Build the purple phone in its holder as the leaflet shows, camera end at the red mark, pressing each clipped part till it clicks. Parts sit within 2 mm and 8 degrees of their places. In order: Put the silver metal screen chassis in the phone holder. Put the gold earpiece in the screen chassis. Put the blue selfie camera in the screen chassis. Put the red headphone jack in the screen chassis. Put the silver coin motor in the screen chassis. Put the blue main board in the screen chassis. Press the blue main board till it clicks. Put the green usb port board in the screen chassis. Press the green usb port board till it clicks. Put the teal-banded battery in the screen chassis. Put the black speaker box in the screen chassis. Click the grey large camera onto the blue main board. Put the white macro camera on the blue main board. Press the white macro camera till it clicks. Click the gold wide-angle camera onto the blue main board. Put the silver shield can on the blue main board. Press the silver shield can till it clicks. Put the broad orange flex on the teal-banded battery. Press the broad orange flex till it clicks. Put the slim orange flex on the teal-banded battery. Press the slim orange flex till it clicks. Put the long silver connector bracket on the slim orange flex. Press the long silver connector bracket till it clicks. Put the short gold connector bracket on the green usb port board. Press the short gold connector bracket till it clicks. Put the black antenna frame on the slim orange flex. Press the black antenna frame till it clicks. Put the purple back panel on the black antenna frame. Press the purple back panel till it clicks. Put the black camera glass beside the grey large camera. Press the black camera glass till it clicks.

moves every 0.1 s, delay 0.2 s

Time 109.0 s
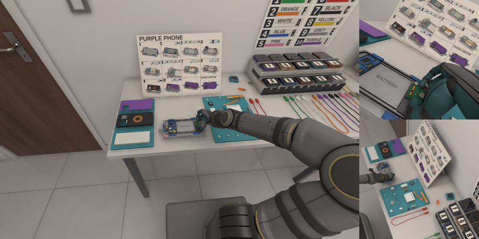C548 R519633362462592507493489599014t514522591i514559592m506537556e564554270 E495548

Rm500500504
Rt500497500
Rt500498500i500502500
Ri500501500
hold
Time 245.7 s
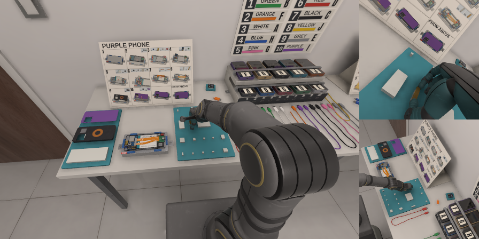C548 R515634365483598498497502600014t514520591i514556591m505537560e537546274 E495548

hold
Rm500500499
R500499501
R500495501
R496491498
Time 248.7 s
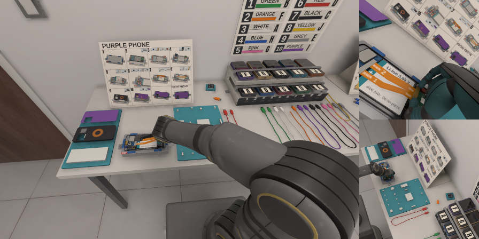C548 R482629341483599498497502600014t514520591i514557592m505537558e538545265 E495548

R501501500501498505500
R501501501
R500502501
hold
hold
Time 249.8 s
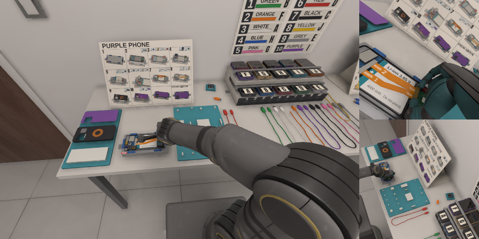C548 R482630341478598498495501600015t514519591i514557592m505537558e539545264 E495548

Rt500496500i500504500
Rt499496500i499504500
hold
hold
Rt500499500
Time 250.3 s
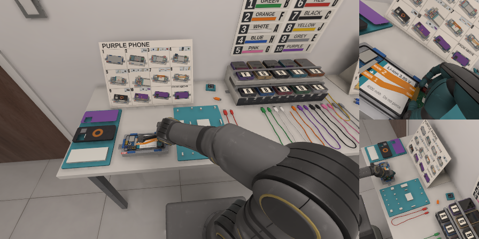C548 R482630341478598498495501600022t513515591i514562592m505537558e539545264 E495548

R501499501
R501497501
R502495501
R503492500t500502500m500500502
R505490500m500500503
R507490501m500500504
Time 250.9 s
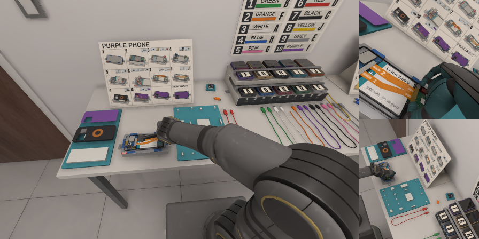C548 R482628341478598498495501600022t513515591i514562592m505537558e540545263 E495548

R506493501
Rm500500502
hold
R501499501
hold
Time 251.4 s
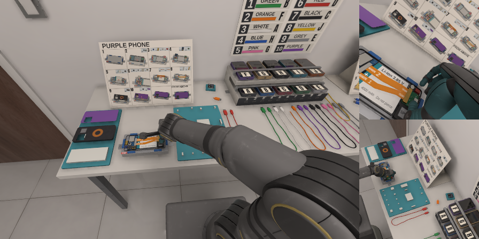C548 R484626341478598498495501600020t513516591i514562592m505537562e541545261 E495548

hold
R500501500499499499500t501506500i501494500
R499502500499498498500t501511500i501489500
R497503500498496498500t501511500i501488500
R495504501497495497500t501508500i501495500
R495505500496494497500t500505500i500496500
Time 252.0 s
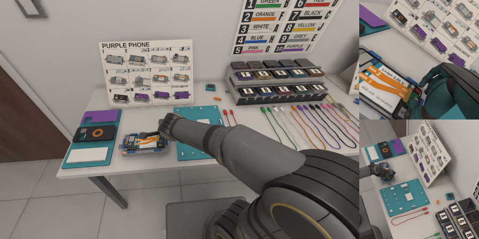C548 R483626341480598497493502600007t514525591i515553592m505537562e541545262 E495548

R495505500496495497500t500495499i501497498
Rt500502496i502489494m500500498
R499503501t500499500i500499500m500500501
R500503501500499500500t500501501m500500501
R500504500t500501502m500500501
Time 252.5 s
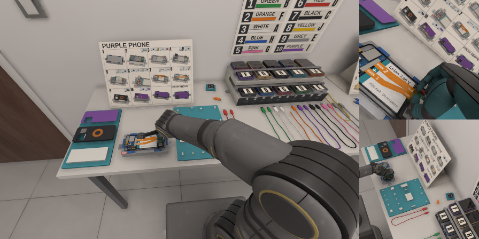C548 R482628341484598491487507599000t514528589i516545589m505537561e539545265 E495548

R501505500t501503499i501498499
R501505500t500502500i500501500
R501506501
R501506501
R501506501
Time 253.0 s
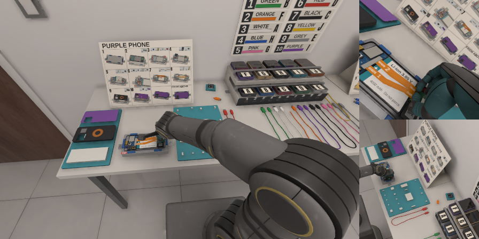C548 R482630341484598492486506599000t515530590i516547590m505536562e538545266 E495548

Ri499503502
Rt500499501i499502502
Rt500502499i500499500m500500499
Rt501505498i501495499m500500497
R501504500t501506497i501495498
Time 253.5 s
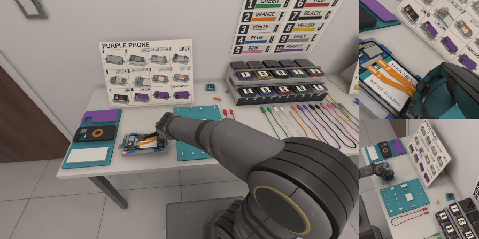C548 R481630341484598492486506599000t515531589i516546590m505536562e538545266 E495548

Rt500504499i500497500m500500497
R501501499
R501496499t500498501i499503502m500500501
R501489499t500493502i499508503
R501481500t500491503i499510503m500499503
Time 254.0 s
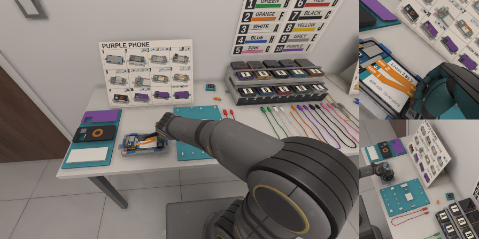C548 R482630341484598491486506599000t515534588i516544589m505537559e538545266 E495548

R501478501m500500502
R500480501m500500502
R500486500i499501500
R500492501t500499500
hold
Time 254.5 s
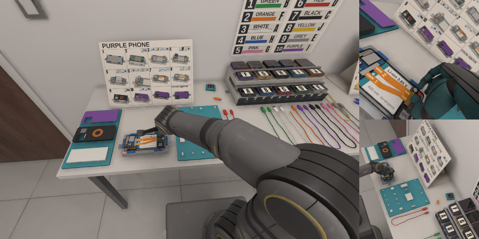C548 R482623341484598491486506599007t515526591i515554592m505536562e541544263 E495548

hold
hold
B500503500
B498512500
B496527499
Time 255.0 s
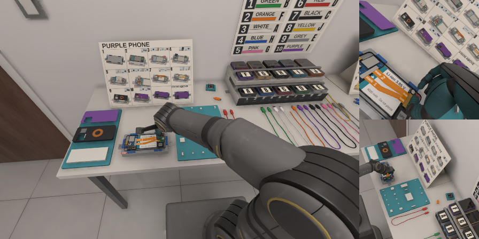C548 R481622341484598491486506599008t515525591i515554592m505536562e540545263 E495548

B495542499
B494551499
R499500500 B493554499
B494551499
B495542499
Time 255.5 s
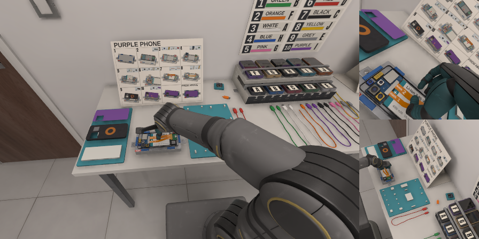C548 R475628341484598491487507599008t515525591i515554592m505536562e530551261 E495548

B497529499
hold
hold
hold
hold
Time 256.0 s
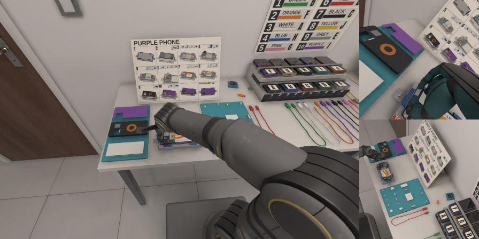C548 R482625345484598492488506599008t515525591i515554592m505536562e541547266 E495548

hold
hold
hold
R492498504501500499500
R482497508501500498500
R468496513502501496500
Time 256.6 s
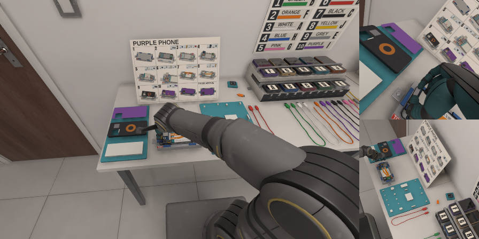C548 R478623342484598492487506599008t515525591i515554592m505536562e537546263 E495548

R458497517503501494500
R449500520504501493500
R445504522504501493500
R448508521504501494500
R454509519504501495500
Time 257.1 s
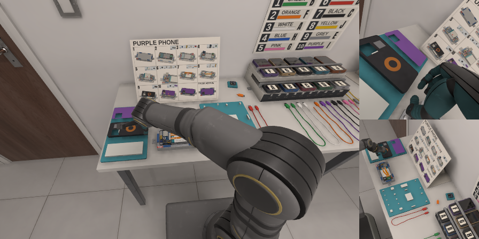C548 R462622348492600495489504599008t515525591i515554592m505536562e523548276 E495548

R465509514503500496500
R474508510502500497500
R486505506
R494502503
hold
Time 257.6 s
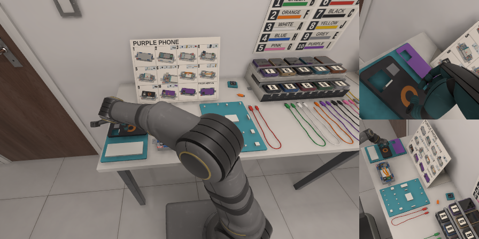C548 R445626355500600499490501599008t515525591i515554592m505536562e510556285 E495548

hold
hold
Ri500501502
Rt500494507i499508508
Rt500481513i498521513
Rt500474513i499529510
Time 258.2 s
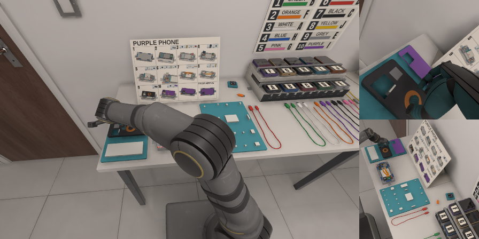C548 R444626356500600500490500599014t515522595i514559598m505536562e510556285 E495548

Rt500473506i500524503
Rt498482500i501514498
Rt498490498
hold
hold
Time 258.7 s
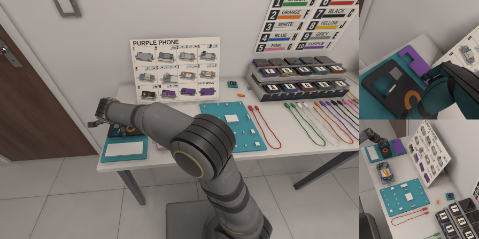C548 R444626356500600500490500599058t513490603i513586605m505536562e510556285 E495548

R502502501
R503506502500501500500
R504510503
R503511503501501500500
R503510503
R502508502
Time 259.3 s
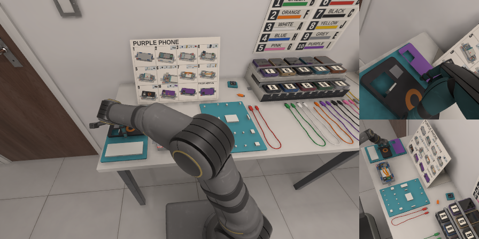C548 R444630357500600500491500600059t513489603i513586605m505536562e509556286 E495548

R501505501
hold
R501501500
R501500500
Rt499505501i499495500
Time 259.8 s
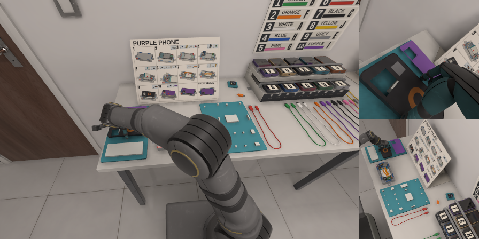C548 R445632357500600501491500600059t513489603i513586605m505536562e508557286 E495548

Ri499495500
Rt500506501i500497500
Ri500503499
Rt500509502i500499500m500500499
Rt500511503i500496501m500500497
Rt500510502
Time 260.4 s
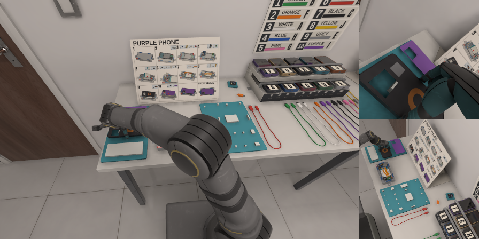C548 R445632357500600501491499600053t513493604i513581606m505536562e508557286 E495548

Ri500495501m500500497
Rm500500497
Ri500493501
hold
Rt500507501m500500497
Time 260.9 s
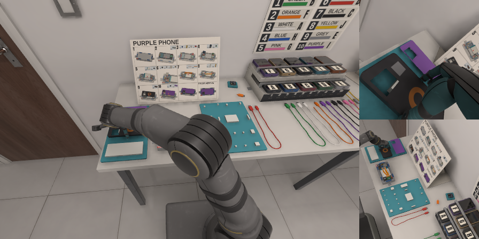C548 R445632357500600501491499600050t513496605i513581606m505536557e508557286 E495548

R501496500
R501490500
R506486499m500501498
R516487497
R531488494
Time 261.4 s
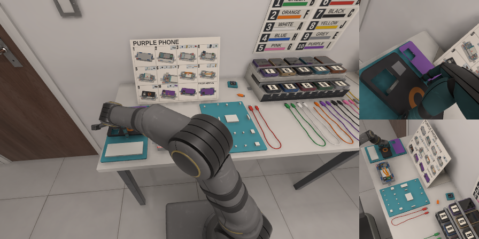C548 R446629356500600501491499600051t513496605i513581606m505537554e509556286 E495548

R545487492
R557488490
R564490487
R569493486
R571497486
